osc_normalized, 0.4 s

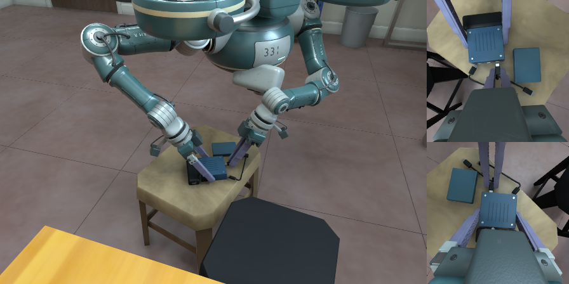R 195 -244 317, 18 47 -86, 93 -36 0, 77. L 204 -164 316, -18 -43 -89, -93 37 0, 11. Camera 765 -554 940, -67 39 -63, 49 87 0

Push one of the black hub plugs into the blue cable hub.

[0.000, 0.000, 0.000, 0.000, 0.000, 0.000, -0.70, -0.006, -0.015, -0.013, 0.000, 0.000, 0.000, 0.96]
